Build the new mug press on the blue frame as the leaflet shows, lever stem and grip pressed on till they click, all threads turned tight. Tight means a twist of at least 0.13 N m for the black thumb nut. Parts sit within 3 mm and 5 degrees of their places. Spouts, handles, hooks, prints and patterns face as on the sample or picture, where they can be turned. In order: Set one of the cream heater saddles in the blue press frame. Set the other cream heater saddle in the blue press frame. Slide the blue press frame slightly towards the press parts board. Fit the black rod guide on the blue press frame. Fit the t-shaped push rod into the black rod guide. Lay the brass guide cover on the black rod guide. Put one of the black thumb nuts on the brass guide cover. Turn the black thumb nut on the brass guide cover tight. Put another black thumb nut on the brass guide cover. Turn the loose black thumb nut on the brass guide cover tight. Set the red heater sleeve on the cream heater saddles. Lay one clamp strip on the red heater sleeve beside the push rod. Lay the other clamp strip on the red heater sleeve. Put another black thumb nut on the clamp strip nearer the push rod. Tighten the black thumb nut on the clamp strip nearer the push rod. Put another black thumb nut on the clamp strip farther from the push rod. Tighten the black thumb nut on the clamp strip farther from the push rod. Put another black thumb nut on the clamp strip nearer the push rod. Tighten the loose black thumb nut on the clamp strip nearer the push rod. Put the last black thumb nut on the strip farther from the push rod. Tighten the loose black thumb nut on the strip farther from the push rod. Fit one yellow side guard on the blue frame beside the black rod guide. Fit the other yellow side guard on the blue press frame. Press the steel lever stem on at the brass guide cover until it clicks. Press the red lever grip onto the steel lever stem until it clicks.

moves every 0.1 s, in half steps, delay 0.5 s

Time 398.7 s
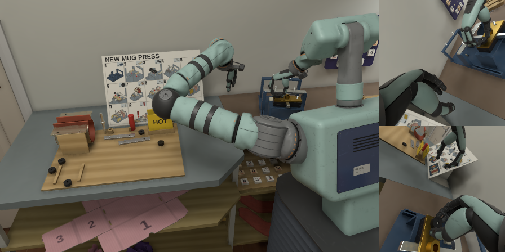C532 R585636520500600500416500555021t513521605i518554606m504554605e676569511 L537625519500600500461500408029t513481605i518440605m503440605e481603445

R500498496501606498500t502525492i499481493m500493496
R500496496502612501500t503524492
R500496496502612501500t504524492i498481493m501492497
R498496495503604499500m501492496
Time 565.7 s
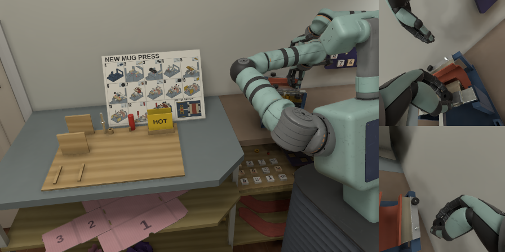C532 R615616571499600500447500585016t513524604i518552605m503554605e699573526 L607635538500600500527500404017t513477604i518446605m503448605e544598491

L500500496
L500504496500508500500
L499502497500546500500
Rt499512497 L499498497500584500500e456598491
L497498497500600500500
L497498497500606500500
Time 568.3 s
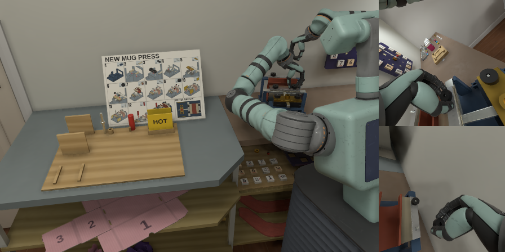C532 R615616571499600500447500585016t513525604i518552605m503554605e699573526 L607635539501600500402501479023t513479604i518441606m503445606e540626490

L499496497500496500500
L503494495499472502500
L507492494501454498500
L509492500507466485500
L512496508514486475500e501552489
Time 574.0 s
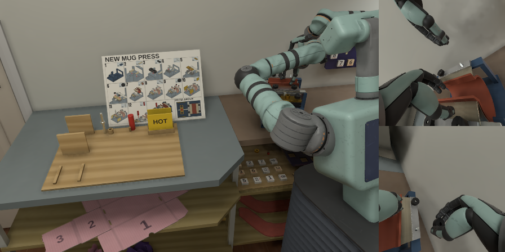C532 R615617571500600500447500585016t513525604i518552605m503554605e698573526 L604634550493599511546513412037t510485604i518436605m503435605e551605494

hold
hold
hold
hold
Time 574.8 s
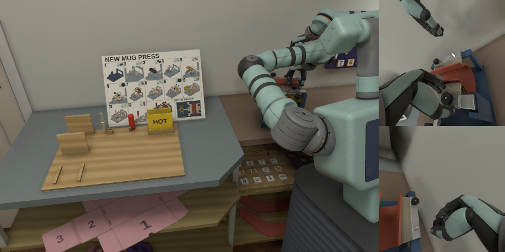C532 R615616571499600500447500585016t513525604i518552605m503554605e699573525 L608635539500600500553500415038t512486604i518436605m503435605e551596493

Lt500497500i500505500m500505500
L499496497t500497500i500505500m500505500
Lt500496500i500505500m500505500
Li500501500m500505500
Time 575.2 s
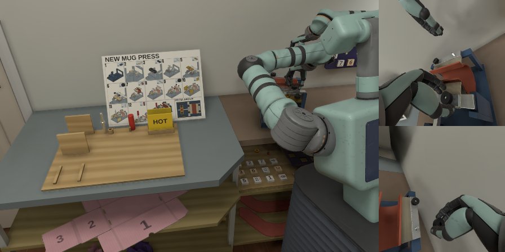C532 R615616571499600500447500585016t513525604i518552605m503554605e699573526 L608635539500600500553500415032t512483604i518439605m503439605e550597493

Rt502513496i499495499 Lt501500500i500502500m500501500
L500498496500508500500t501492498i500507498m501503499
L500498496500548500500t502483495i499513496m501505497
L500498496498590499500t501482494m501506497e447620495
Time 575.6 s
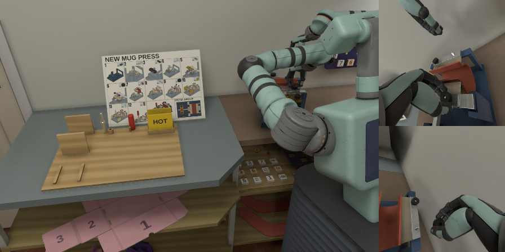C532 R615616571499600500447500585016t513525604i518552605m503554605e699573526 L608636539500600500553500415023t513479604i518444606m503444605e550597493

L498498495498606499500t501482494i499513495m500508496
L496498494500610500500t499481493i500515494
L498496495502612501500t496481493i500516494m500507497e483602479
Rt499512496 L497496497503604499500t494482493
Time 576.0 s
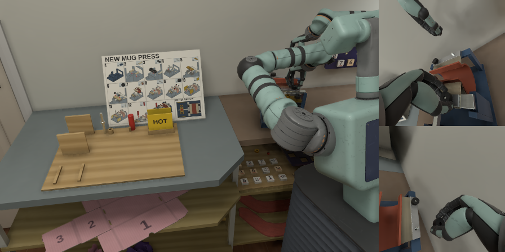C532 R615616571499600500447500585016t514525604i517553605m503554605e699573526 L608636539500600500551500414020t513478604i518445606m503446606e550598493

L497496497501564498500t492482493m501506498
L497496497501522498500
L498496495500506500500t489482493
hold
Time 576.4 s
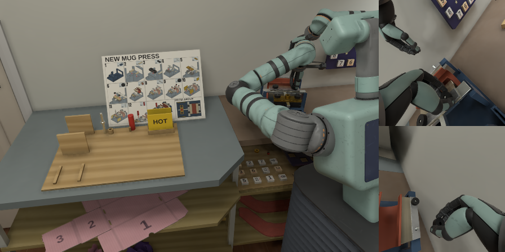C532 R615616571499600500447500585016t514525604i517553606m503554605e699573526 L608636538500600499479499402015t519474603i517446605m503448604e540622491

Lt487483493
Lt495488496i499513495m501504498
Lt496496499i500504499m500501500
Lt500501500i500499500m500499500
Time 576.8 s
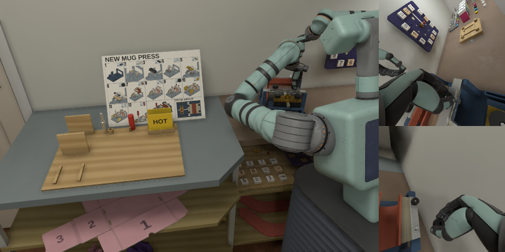C532 R615616571499600500447500585016t514525604i517553605m503554605e699573525 L608636538500600500435500424013t521473603i518446605m503449604e540631489

hold
Lt499502500i500499500m500498500
Rt498512497 Lt499503500i500499500m500498500
Lt497507501i500495500m500493500
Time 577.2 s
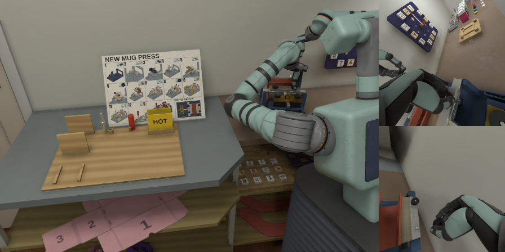C532 R615616571499600500447500585016t514525604i517553605m503554605e699573525 L608636538500600500435500424014t521473603i517446605m503449604e540631489

Lt494509501i500494499m501490500
Lt493507501
Lt494504501i500498500m501496501
Lt496501500
Lm500501500
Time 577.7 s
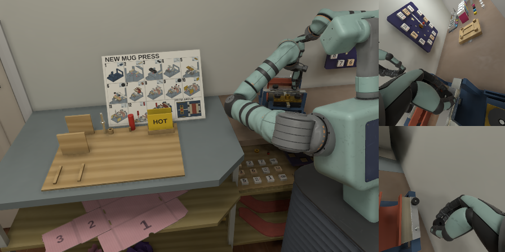C532 R615616571499600500447500585016t513525604i517553605m503554605e699573525 L607636538500600500435500424019t522475603i518443606m502446605e540631488

hold
Lt499500500
hold
L499494497
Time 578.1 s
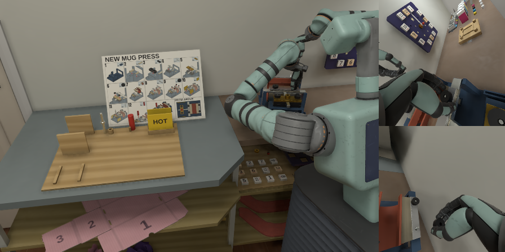C532 R615616571499600500447500585017t512524604i517552605m503554605e699573525 L607636538500600500434500424034t515483604i518437605m503437605e540631489

L497474497
R497502497500498500500t501513496 L490456493
R489526491501486498500 L459456479
R482554487501474498500 L427466467e445494472
R483564490500476500500 L410480461e434506461
R492558494500486500500 L408488460e431508453
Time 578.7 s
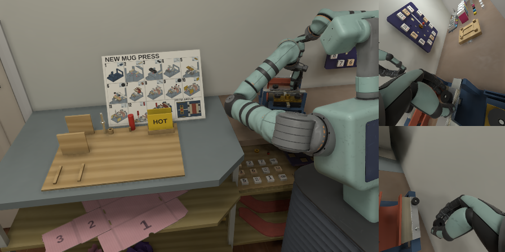C532 R615616571499600500447500585017t512524604i517552605m503554605e699573526 L607635538500600500434500424033t513483604i518437606m503438605e540631489

R500532496500494500500 L415490461e438506452
R502506496 L430488466e451504458
R502498496 L460492477
hold
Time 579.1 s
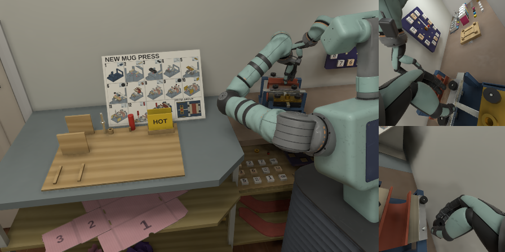C532 R613625569500600500437500577016t512525604i517553605m503555605e698576527 L596627534500600500434500424033t513483604i518437606m503438605e532626486

L498498499
hold
hold
R501498498
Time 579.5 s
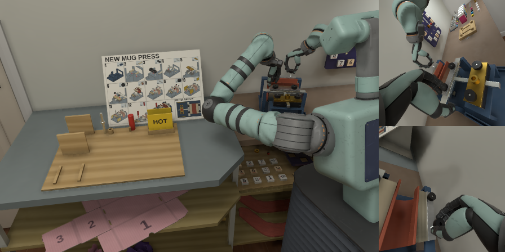C532 R612631569500600500433500575016t512525604i517553605m503555605e699579529 L579625527500600501435501424033t513483604i518437606m503438605e519627476

R500502500
R500504500500506500500
R500502500500516500500
R498502499500526500500
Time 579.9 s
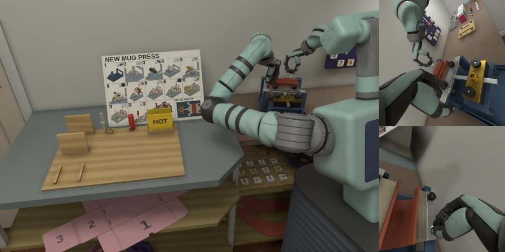C532 R612631569500600500433500575016t512525604i517553605m503555605e699579529 L579625526500600500434500424033t513483604i518437606m503438605e517626475

R499502497500532500500
R499500497500536500500
R499502497500536500500
R500504500501536498500
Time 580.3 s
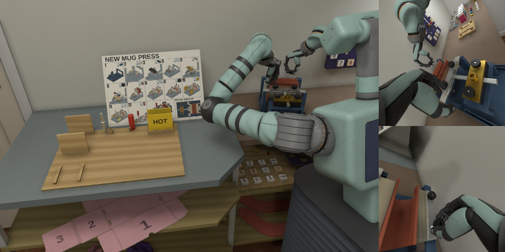C532 R612633570500600500436500577016t512525604i517553605m503555605e698580529 L579625526500600500434500424033t513483604i518437606m503438605e517626475

R500504500501534498500
R501500498502520501500
R501498498
hold
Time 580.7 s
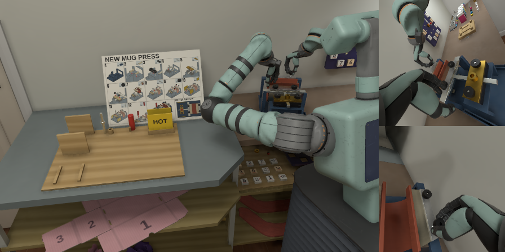C532 R612633570500600500457500590016t512525604i517553605m503555605e695578530 L579625526500600500434500424033t513483604i518437606m503438605e517626475

hold
R501500498
R501504498500506500500
R500502500500530500500
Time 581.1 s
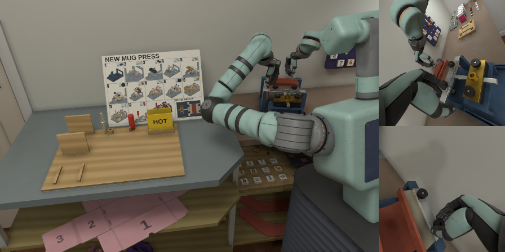C532 R612635570500600500476500597016t512525604i517553605m503555605e690576530 L578625526500600500434500424033t513483604i518437606m503438605e517626475

R500498500500556500500
R499498502500568500500
R499498502500572500500
R500498500501572498500
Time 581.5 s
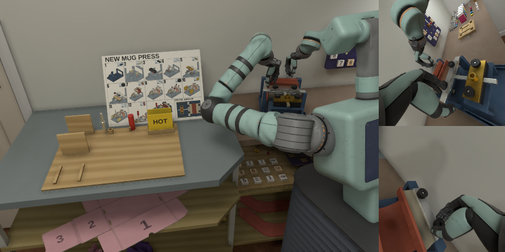C532 R612635570500600500476500597016t512525604i517553605m503554605e690576530 L579625526500600500434500424033t513483604i518437606m503438605e517626475

R500498500501566498500
R500498500500540500500
hold
hold
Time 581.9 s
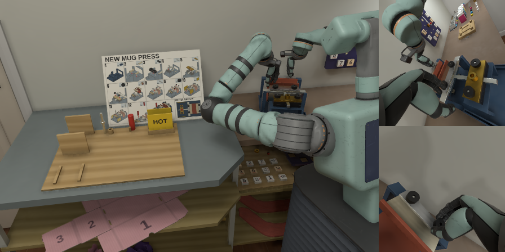C532 R612635571500600500519500598016t512524604i517552605m503554605e681574530 L579625526500600500434500424033t513483604i518437606m503438605e517626475

Rt502509498i500496499m501495499
R501498498500500500500t501503499i500499499m500498499
Rt500499500i500501500m500501500
Rt500499500i500501500m500501500
